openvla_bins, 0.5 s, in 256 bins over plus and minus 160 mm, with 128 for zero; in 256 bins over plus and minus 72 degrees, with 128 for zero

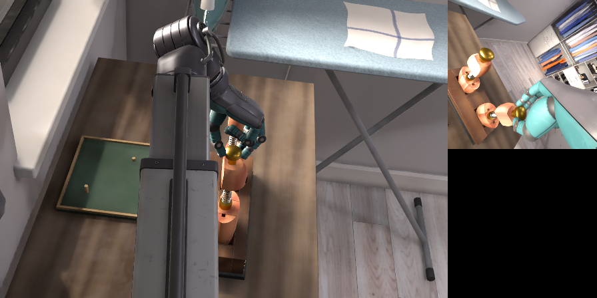R 16 1 1131, -13 85 51, 96 -2 27, 22, tips 14 29 121, 24 65 122, 6 67 123, -8 28 65, -16 31 56. Base. Camera 1053, 9 -72 -69

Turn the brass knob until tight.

128 128 128 126 153 152 19 129 127 129 128 128 128 128 128 128 128 128 127 128 128 128 128 128 128
